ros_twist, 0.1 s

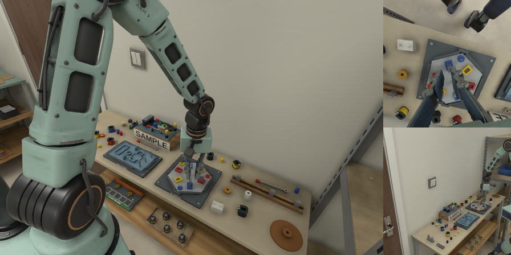R 393 72 931, 0 0 -100, -79 61 0, 18. Base. Camera 58 -297 1467, 54 63 -56, 78 -62 6

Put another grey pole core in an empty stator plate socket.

twist: {linear: {x: 0.138, y: -0.149, z: 0.016}, angular: {x: 0.00, y: -0.01, z: 0.53}}
gripper: {position: 0.018}
cmd_vel: {linear: {x: 0.000, y: 0.000}, angular: {z: 0.00}}
